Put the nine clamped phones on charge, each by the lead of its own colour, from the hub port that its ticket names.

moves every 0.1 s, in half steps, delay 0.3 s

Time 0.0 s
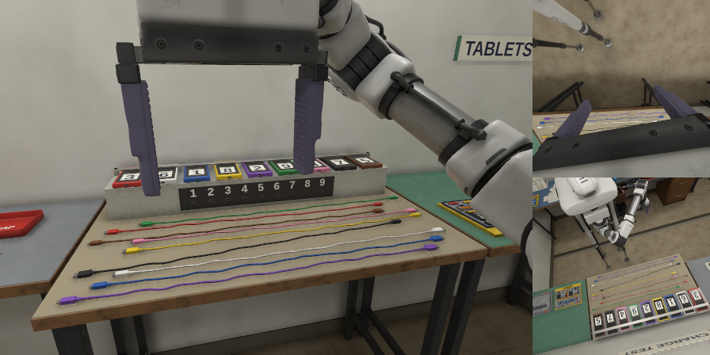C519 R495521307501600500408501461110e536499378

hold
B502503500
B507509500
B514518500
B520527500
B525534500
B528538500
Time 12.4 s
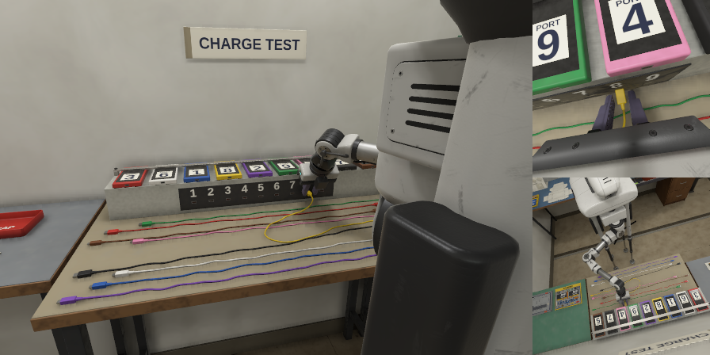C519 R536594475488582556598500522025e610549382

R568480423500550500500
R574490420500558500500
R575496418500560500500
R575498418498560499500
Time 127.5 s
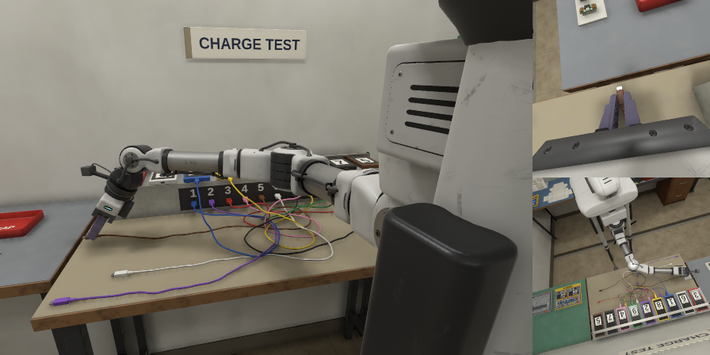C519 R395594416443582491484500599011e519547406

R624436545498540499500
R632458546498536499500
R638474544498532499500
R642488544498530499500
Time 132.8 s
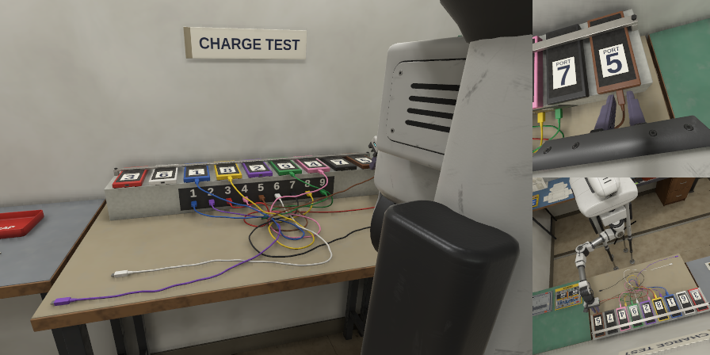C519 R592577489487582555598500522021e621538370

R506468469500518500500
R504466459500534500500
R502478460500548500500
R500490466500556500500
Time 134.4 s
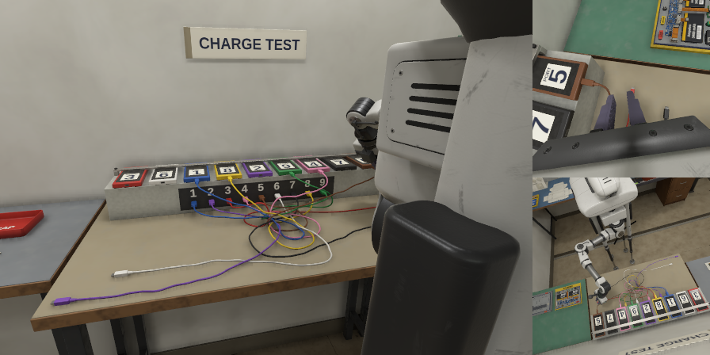C519 R592579470550582528550499413021e612525379

R509550496500514500500
R505530498
R502512501
hold
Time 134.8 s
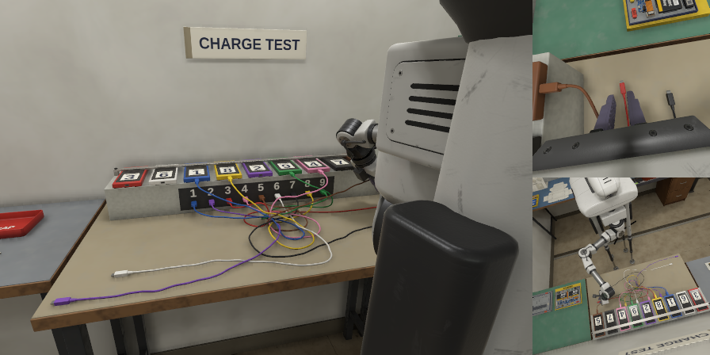C519 R593592467556582516529499404021e609532384

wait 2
R508510502
R516520504
R523532508
R525536509
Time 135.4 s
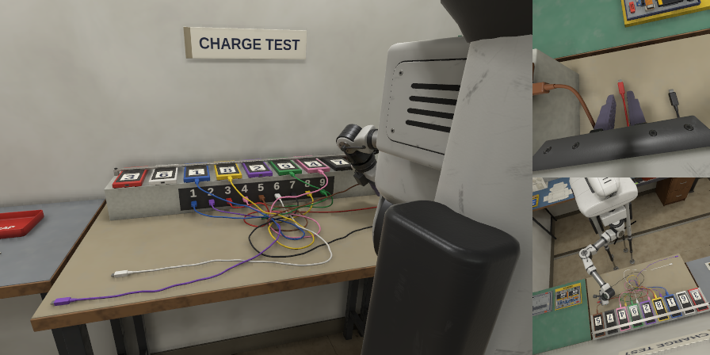C519 R593594468556582516529499404021e609533384

R521532507500502500500
R511524504
R504514502
hold
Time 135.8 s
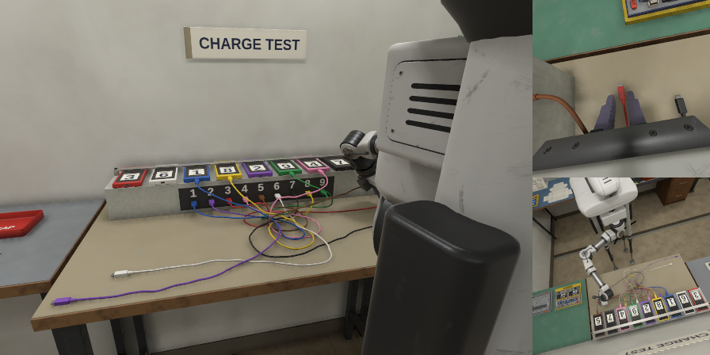C519 R598600469556582516528499404021e610537384

hold
R502500501500500500479
hold
hold
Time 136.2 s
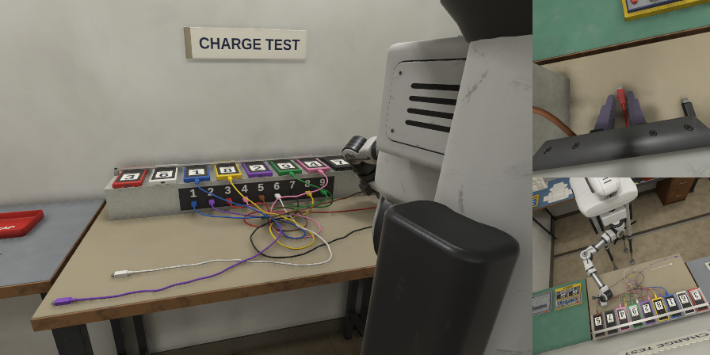C519 R599603469556582515528499404021e609538384

hold
hold
hold
hold
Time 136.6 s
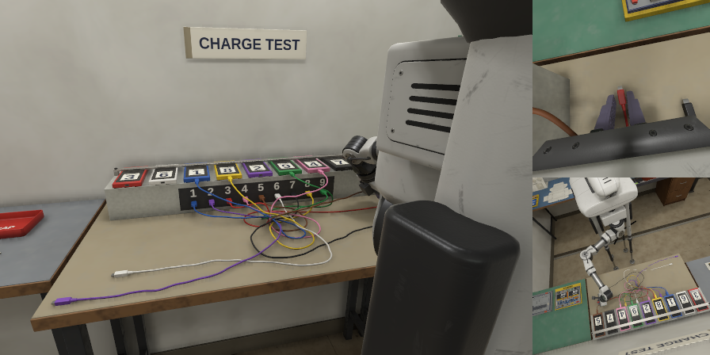C519 R599603470555582515528499404012e609538384

hold
R500484500
R494466499500496500500
R471438498500486500500
R446418495500476500500
R417402493500466500500
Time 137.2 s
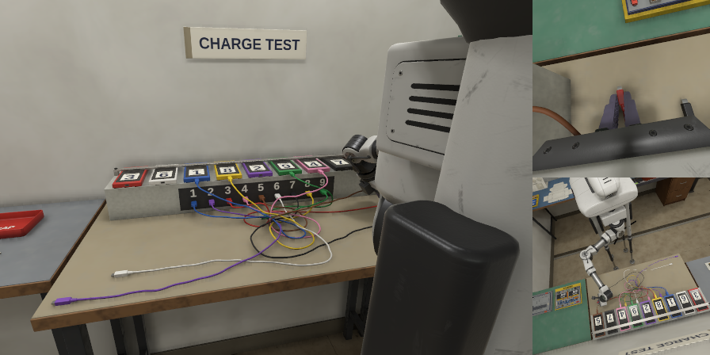C519 R598600470555582516529499404011e610536383

R400402491499458502500
R382416485499456502500
R372436480500458500500
R361460474500464500500
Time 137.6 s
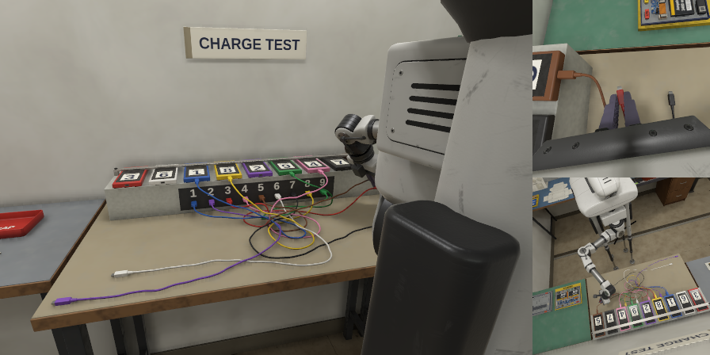C519 R584581468550582528549499413011e610526382

R358478472500468500500
R354492470499470502500e452500542
R355498468500472500500
R355498468500472500500
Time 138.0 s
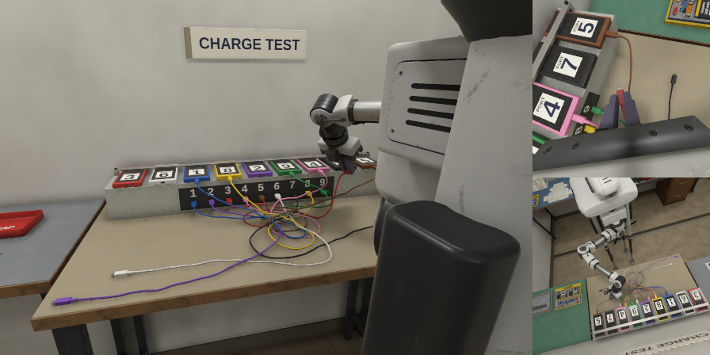C519 R557572464541582540570500429011e604520386

R355498468500472500500
R354498467499472502500
R355500468499472502500
R355500468500472500500
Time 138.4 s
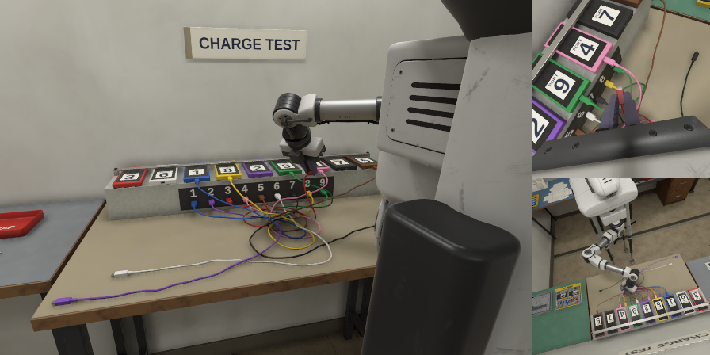C519 R527571458533582548583499444011e591520395

R355498468500472500500
R355498468500472500500
R355498468499472502500
R355498468500472500500
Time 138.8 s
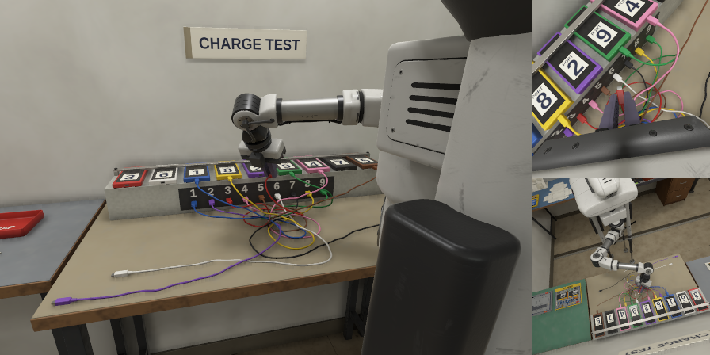C519 R498571451523582553592499462011e572519404

R355498468502472501500
R355498468502472501500
R355498468499472502500
R354496467499472502500
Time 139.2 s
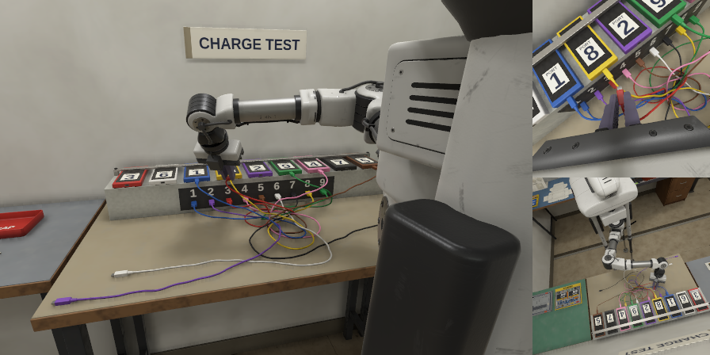C519 R468570445512582556598499480011e550520408

R355498468501472503500
R362500469502472501500
R368504475502474501500
R382510483500476500500
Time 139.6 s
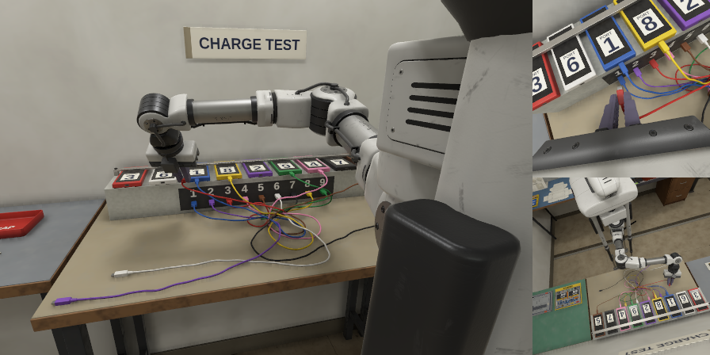C519 R439570439501582557600499499011e528521407

R397518491499480502500
R418524503501484503500
R436528513501488503500
R460522523502492501500
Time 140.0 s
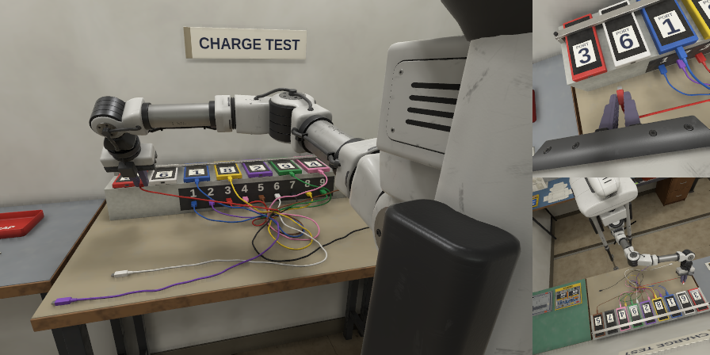C519 R415572436492582556599499516011e509524401

R477510529
R490502526
R494500519
R496500511
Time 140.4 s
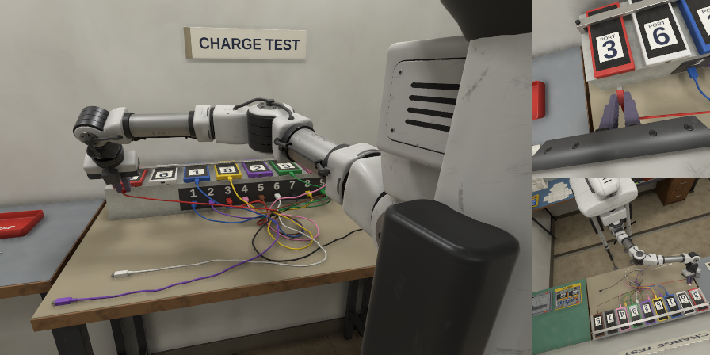C519 R405577440488582556598499522011e502528398

hold
hold
hold
R499502502
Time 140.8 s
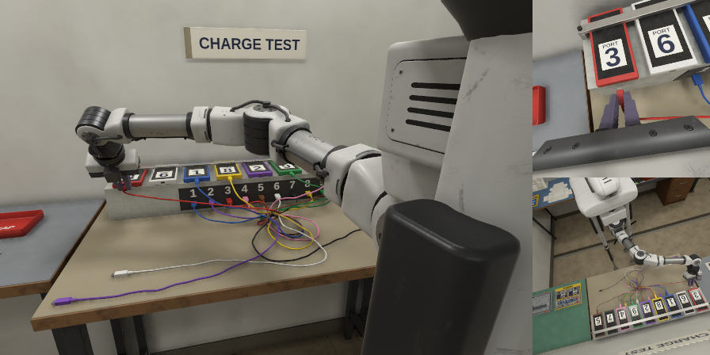C519 R404577443488582556598499522011e500528398

R495504504498498499500
R495502509
R495500513
R495500518
R496500520
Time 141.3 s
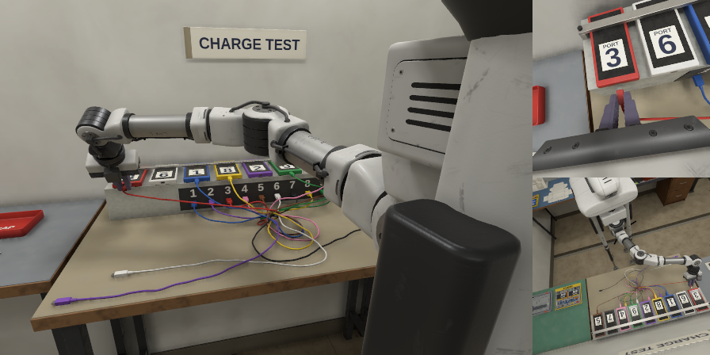C519 R404577443488582555597499523011e500529397

R496500520
R495500522
R497500510
R498500504
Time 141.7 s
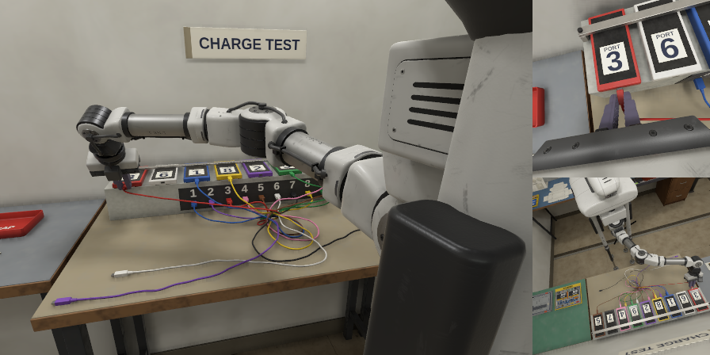C519 R403577446488583554597499523011e498529396

hold
hold
R499500502502500501510
R500500500500500500500
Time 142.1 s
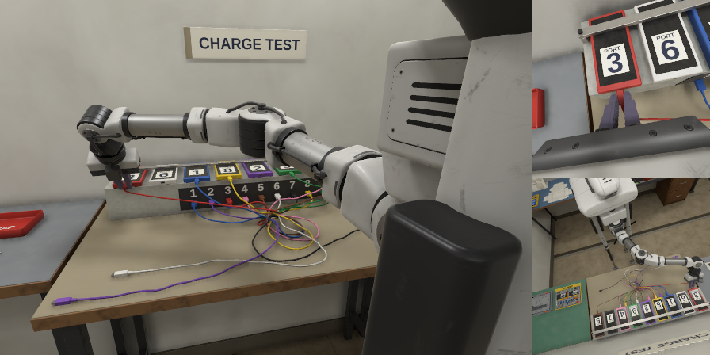C519 R403577446488583555597499523011e498529397

hold
R501498498
R502488492
R505478482500498500500
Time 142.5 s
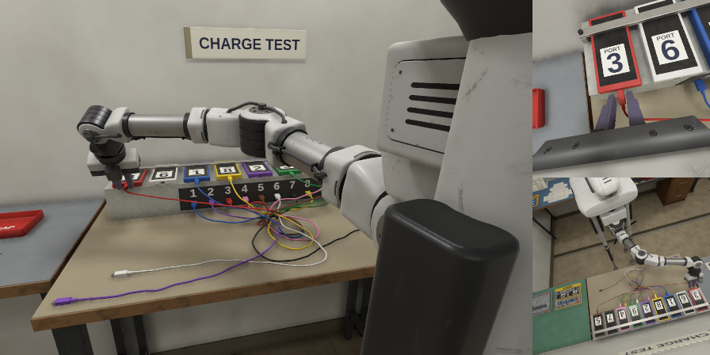C519 R403577446488583554597499523021e498529397

R513468464500486500500
R523466446500472500500
R531478435500458500500
R533494432500448500500
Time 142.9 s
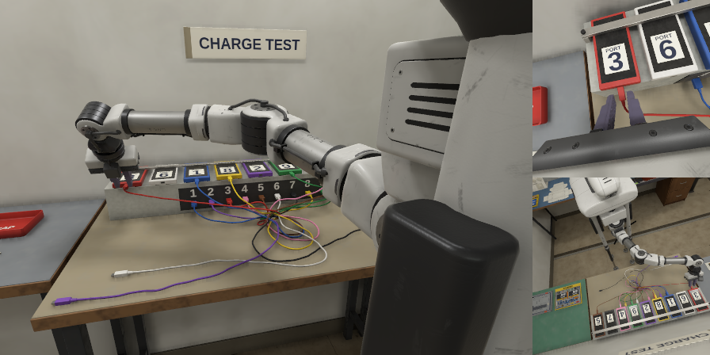C519 R404574442486583554596499526021e501527398

R534508430500444500500
R535514428500442500500
R535518428500440500500
R534520430497440501500
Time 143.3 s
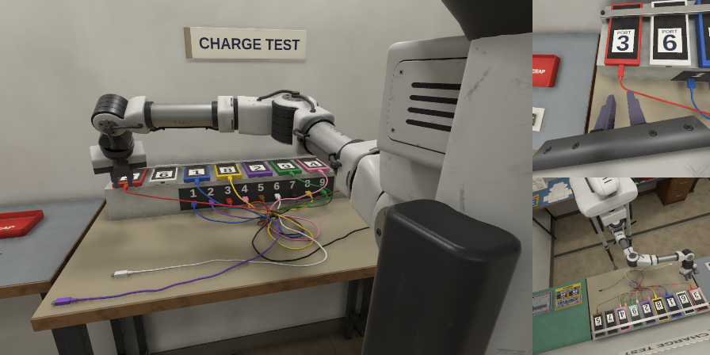C519 R410571429469582548583499556021e518524405

R534524430497442501500
R534526430498442499500
R534526430500442500500
R534528430499442502500
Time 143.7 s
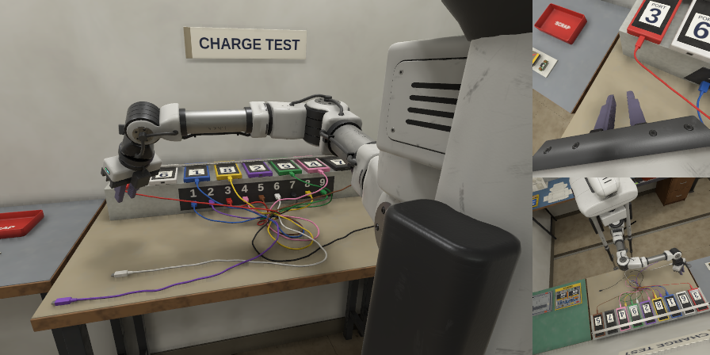C519 R417574414452582531554500584021e534528409

R533530432499442502500
R533532432500442500500
R532536433498444499500e533548502
R530540437498448499500e523550499
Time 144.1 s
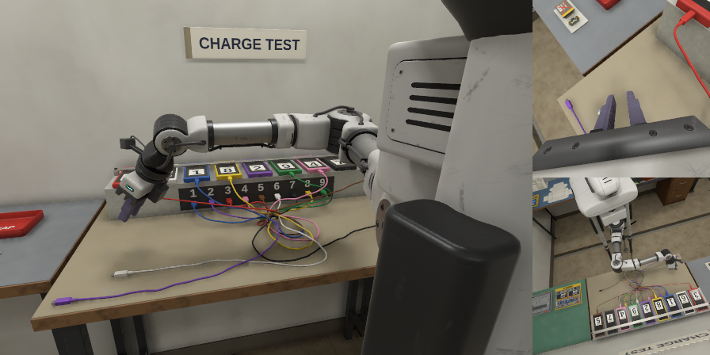C519 R424580400443582510516500599021e546534410

R518546451500460500500e510544499
R507550467500474500500e503530499
R501542482498486499500e494524499
R497524494
